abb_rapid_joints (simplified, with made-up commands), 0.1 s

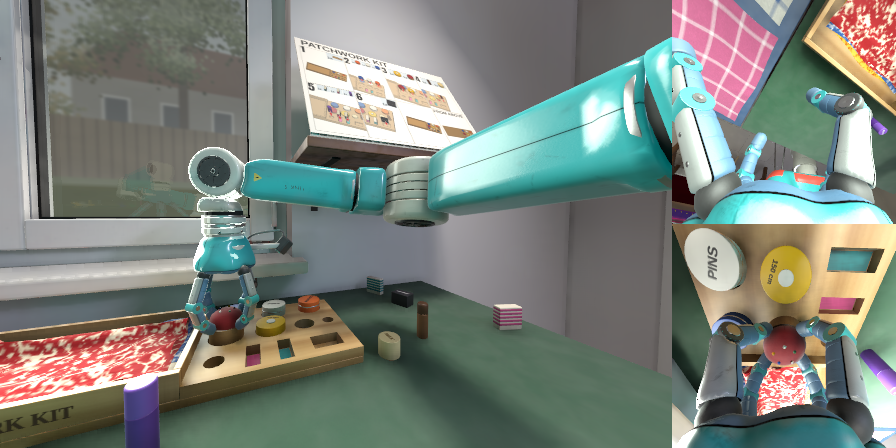R joints 81 35 -62 83 -99 96 121, 520 -116 833, 1 -1 -100, -51 86 -1, 39, tips 0 -25 122, 26 0 122, 0 27 122, -26 0 122. L joints 88 67 -58 108 -77 102 35, 441 250 968, 0 1 -100, 88 -47 0, 67, tips 0 40 124, 96 0 109, 0 -40 123, -96 0 109. Torso joints 328. Base. Head -36 2. Camera 152 -53 987, 81 -59 -4, -59 -81 0
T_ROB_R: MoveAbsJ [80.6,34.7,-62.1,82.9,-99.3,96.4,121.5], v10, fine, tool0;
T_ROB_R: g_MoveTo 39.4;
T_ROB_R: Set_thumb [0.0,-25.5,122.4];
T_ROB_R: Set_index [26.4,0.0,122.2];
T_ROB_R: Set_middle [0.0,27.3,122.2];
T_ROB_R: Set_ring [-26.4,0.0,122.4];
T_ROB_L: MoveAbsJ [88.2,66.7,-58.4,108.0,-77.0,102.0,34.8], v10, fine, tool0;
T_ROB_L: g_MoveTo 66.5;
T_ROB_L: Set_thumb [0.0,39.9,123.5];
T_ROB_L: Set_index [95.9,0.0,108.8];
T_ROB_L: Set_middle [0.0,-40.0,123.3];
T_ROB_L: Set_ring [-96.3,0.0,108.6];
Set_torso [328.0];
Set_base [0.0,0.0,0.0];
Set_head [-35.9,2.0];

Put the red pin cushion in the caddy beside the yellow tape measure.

T_ROB_R: MoveAbsJ [80.4,34.5,-62.2,82.8,-99.5,96.2,121.4], v20, fine, tool0;
T_ROB_R: g_MoveTo 24.8;
T_ROB_R: Set_thumb [0.0,-5.1,112.6];
T_ROB_R: Set_index [-3.1,0.0,106.5];
T_ROB_R: Set_middle [0.0,-3.1,106.3];
T_ROB_R: Set_ring [3.5,0.0,106.5];
T_ROB_L: g_MoveTo 66.2;
T_ROB_L: Set_thumb [0.0,40.0,123.5];
T_ROB_L: Set_index [96.1,0.0,108.6];
T_ROB_L: Set_middle [0.0,-40.1,123.2];
T_ROB_L: Set_ring [-95.8,0.0,108.4];
